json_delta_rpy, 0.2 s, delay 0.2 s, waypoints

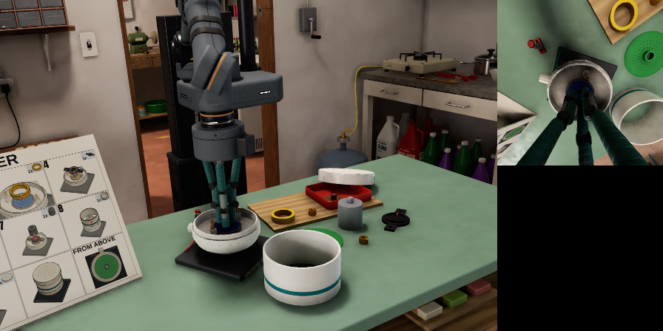R 589 -245 84, 0 0 -100, -2 100 0, 12. Camera 1381 -588 499, -84 43 -33, 47 88 -6

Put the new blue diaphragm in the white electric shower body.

{"arm": {"position": {"x": 0.7, "y": -0.7, "z": -3.9}, "grip": 0.07}}
